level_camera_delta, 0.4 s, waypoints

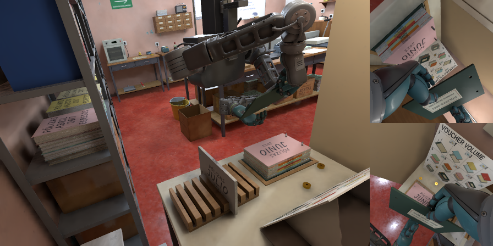R 291 238 654, -25 72 65, 37 69 -62, 0, tips 14 39 125, 24 53 125, 7 54 125, -10 43 56. L 257 345 732, 26 -66 -70, -35 -74 57, 23, tips 15 -28 124, 21 -66 125, 4 -66 125, -12 -67 121. Base. Camera 569, -6 45 89, 99 12 0

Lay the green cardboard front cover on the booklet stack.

R500499500500500500500t502531485i497487495m498487494r500500500 L501498496500500500491t500497500i500505500m500507500r499506500 B500500500
